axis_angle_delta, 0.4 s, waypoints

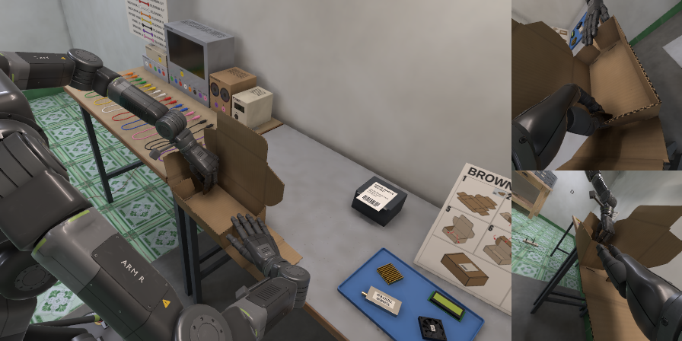R 403 -265 806, 16 49 -86, 27 82 51, 32, tips 55 104 75, 26 148 91, 4 153 102, -18 145 98, -40 124 84. L 476 7 840, 18 4 -98, -26 97 0, 0, tips 15 -39 124, 23 -50 125, 8 -50 125, -10 -43 56, -22 -42 51. Base. Camera -13 -678 1555, 57 55 -61, 72 -69 6

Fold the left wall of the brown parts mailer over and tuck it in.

right position: 1.7 0.7 -1.5; rotation: -0.37 0.00 0.93 3.0; gripper: 2.7; thumb: 0.0 0.0 0.0; index: 0.1 -1.0 1.2; middle: 0.2 -0.1 0.1; ring: 0.0 0.0 0.0; little: 0.0 -0.1 0.1
left position: -0.2 0.0 -0.5; rotation: 0.29 0.93 -0.21 0.7; thumb: 0.8 -3.8 -2.2; index: -0.8 2.6 -1.6; middle: -0.3 1.2 -0.6; ring: 0.0 0.0 0.0; little: 0.0 0.0 0.0
base: 0.0 0.0 0.0
